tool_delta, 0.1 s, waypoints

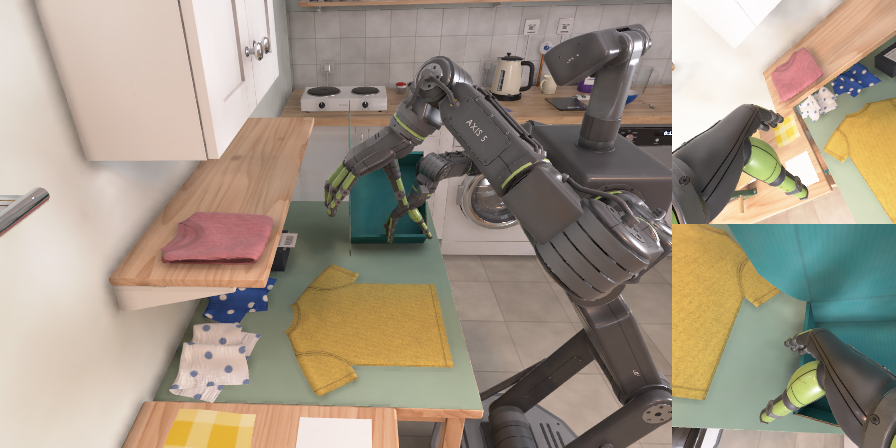R 196 706 1109, 23 96 -14, -92 26 31, 96, tips 15 -12 123, 21 106 124, 4 106 125, -12 107 122, -28 104 102. L 45 355 665, 1 100 0, 100 -1 -3, 96, tips 15 12 123, 21 -106 124, 4 -106 125, -13 -107 122, -28 -104 102. Base. Camera 1625, -1 51 86, 100 3 0

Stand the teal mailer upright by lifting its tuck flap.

R533492524501500497500t500500500m500500500r500501500 L503499500501500501500 B500500500
